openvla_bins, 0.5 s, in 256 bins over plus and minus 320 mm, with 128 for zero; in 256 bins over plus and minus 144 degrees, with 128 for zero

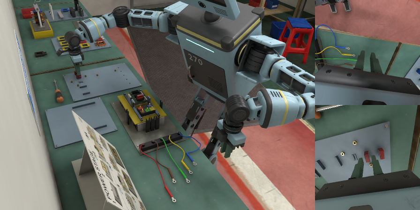R -470 -196 1647, -3 79 62, -44 -57 70, 25. L 255 177 1046, -4 80 60, 38 57 -73, 17. Base. Camera 911, 3 -79 -61

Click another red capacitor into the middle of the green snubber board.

127 134 132 128 128 128 57 128 128 128 128 128 128 40 128 128 128
